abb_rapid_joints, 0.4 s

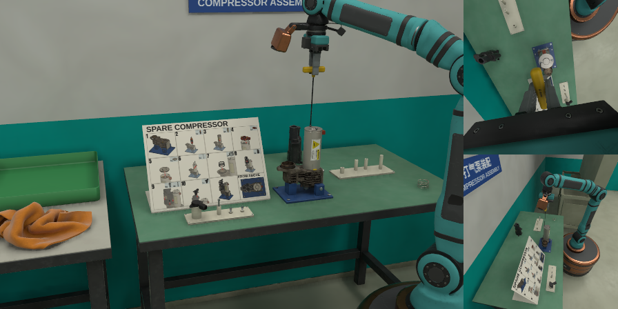R joints -20 -5 81 1 103 -58, 548 184 1183, 0 1 -100, -98 20 0, 17. Camera -814 1163 1444, 85 -42 -32, -44 -90 0
MoveAbsJ [-20.4,-4.9,81.3,0.7,103.0,-57.8], vmax, fine, tool0;
g_MoveTo 17.3;

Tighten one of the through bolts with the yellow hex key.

MoveAbsJ [-20.9,-4.8,81.4,-0.3,103.0,3.9], vmax, fine, tool0;
g_MoveTo 0.3;
